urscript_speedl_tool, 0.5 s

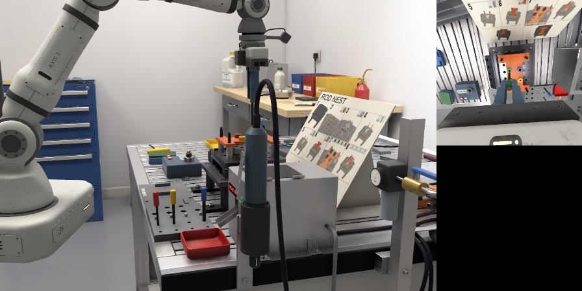R 90 116 1182, 1 100 1, 25 0 -97, 11. Camera 1190, 0 21 98, 100 1 0

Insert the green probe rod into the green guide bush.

speedl(in_tool([0.000, 0.000, 0.043, 0.00, 0.00, 0.00]), a=5)
rq_move(255)
